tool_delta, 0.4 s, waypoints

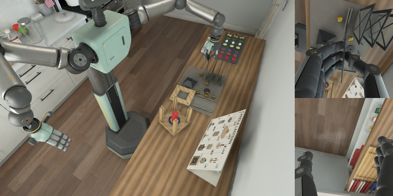R -493 764 338, 0 100 -1, 99 0 -17, 126, tips 0 -75 145, 23 74 147, 0 74 147, -23 74 147. L 421 920 1068, -1 100 0, 94 1 -33, 0, tips 0 8 145, 23 -7 146, 0 -7 147, -23 -7 146. Base. Camera 1188, -5 80 60, 100 6 0

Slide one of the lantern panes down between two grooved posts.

R499500500500500500500m500500500r500500500 L356460461502498459500t500476486i500511495m500515493r500513493 B500500500
